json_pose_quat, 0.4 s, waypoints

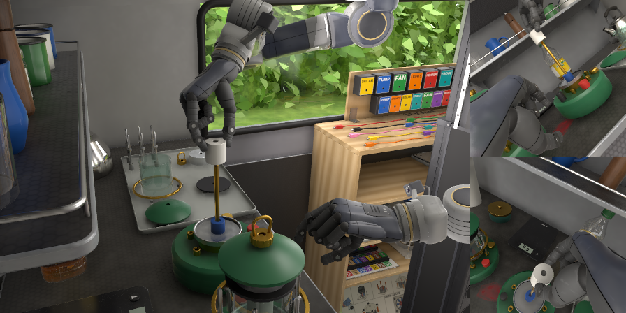R 571 -53 251, 2 35 -94, 100 -3 1, 16, tips 15 25 124, 16 66 125, 7 45 63, -10 43 56, -22 42 51. L 459 88 88, 52 -37 -77, -63 44 -64, 29, tips 15 -16 124, 15 -77 125, 6 -44 74, -10 -40 66, -21 -39 59. Base. Camera 858 524 503, -45 -80 -40, -87 50 0
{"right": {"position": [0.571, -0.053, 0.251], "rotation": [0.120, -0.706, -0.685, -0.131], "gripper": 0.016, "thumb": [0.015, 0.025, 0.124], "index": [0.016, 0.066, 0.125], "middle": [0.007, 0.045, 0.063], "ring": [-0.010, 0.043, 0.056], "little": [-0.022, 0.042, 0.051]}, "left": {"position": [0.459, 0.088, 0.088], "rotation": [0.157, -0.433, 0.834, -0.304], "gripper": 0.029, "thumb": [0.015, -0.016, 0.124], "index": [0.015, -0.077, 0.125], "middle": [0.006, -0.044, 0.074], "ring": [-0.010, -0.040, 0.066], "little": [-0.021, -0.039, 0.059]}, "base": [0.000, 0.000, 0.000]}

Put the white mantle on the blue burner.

{"right": {"position": [0.570, -0.053, 0.181], "gripper": 0.000, "thumb": [0.016, 0.039, 0.121], "index": [0.017, 0.053, 0.122], "ring": [-0.010, 0.044, 0.055], "little": [-0.021, 0.041, 0.051]}, "left": {"thumb": [0.015, -0.017, 0.124], "little": [-0.021, -0.039, 0.060]}}
